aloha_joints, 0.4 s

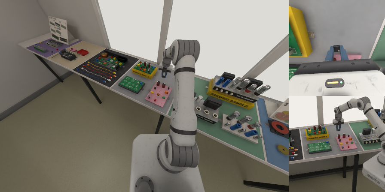R joints 3 48 77 -1 55 21, 707 -36 62, 0 -1 -100, -40 -92 1, 19. Torso joints 521. Base. Head 0 53. Camera -2 150 682, 60 0 -80, 0 -100 0
[0.054, 0.839, 1.348, -0.009, 0.952, 0.361, 0.18, 0.521, 0.000, 0.000, 0.000, 0.000, 0.924]

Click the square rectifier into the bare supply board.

[-0.124, 0.795, 1.417, -0.005, 0.926, 0.568, 0.00, 0.521, 0.000, 0.000, 0.000, 0.001, 0.924]
